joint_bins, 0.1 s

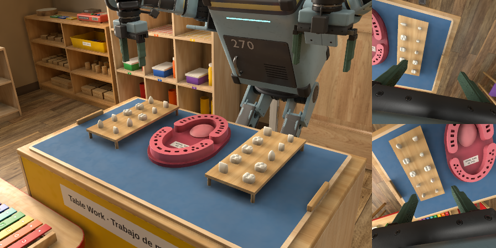R joints 136 35 -92 90 -77 97 -117, 548 -188 266, 0 0 -100, 13 99 0, 73. L joints 4 127 35 103 123 -85 32, 466 365 317, 0 0 -100, 0 100 0, 110. Torso joints 361. Base. Camera 1343 658 586, -70 -57 -43, -62 79 -5

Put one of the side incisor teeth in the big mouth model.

127 134 126 140 127 124 156 77 128 128 128 128 128 128 128 255 128 128 128 128
